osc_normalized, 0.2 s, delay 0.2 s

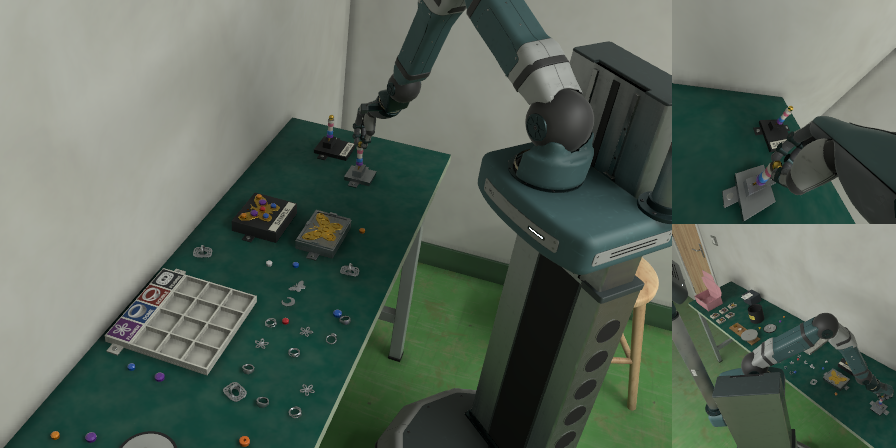R 113 -573 105, 14 1 -99, -14 -99 -3, 1, tips 13 39 123, 25 60 126, 6 50 123. Base. Camera 965 846 1083, -39 -70 -60, -89 45 6

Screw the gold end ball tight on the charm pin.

[0.000, 0.000, 0.000, 0.000, 0.000, 0.000, 0.48, 0.005, -0.055, 0.003, -0.002, 0.036, -0.006, 0.000, 0.076, 0.006, 0.000, 0.000, 0.000]
